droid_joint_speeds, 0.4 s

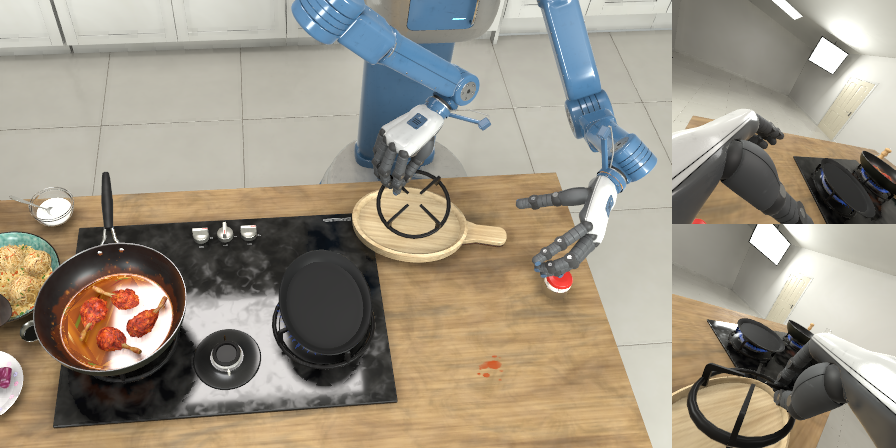R joints 112 13 -131 128 -112 105 -10, 596 -160 132, 28 -25 -93, 51 -78 37, 0, tips 21 59 175, 30 73 178, 6 70 176, -18 74 172, -39 73 155. L joints 34 19 -11 97 65 -63 39, 834 88 242, 1 -90 -44, -100 3 -7, 136, tips 21 15 175, 30 -148 177, 6 -149 178, -18 -150 173, -40 -147 146. Torso joints 411. Camera 1770 -467 1549, -60 8 -80, 9 100 3

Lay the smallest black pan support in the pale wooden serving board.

[-0.03, -0.02, -0.02, 0.00, -0.04, 0.00, 0.01, 1.00, 0.000, 0.000, 0.000, 0.000, 0.000, 0.000, 0.000, 0.000, 0.000, 0.000, 0.000, 0.000, 0.000, 0.000, 0.000, 0.00, 0.00, 0.00, 0.00, 0.00, 0.00, 0.00, 0.00, 0.000, 0.000, 0.000, 0.000, 0.000, 0.000, 0.000, 0.000, 0.000, 0.000, 0.000, 0.000, 0.000, 0.000, 0.000, 0.000]
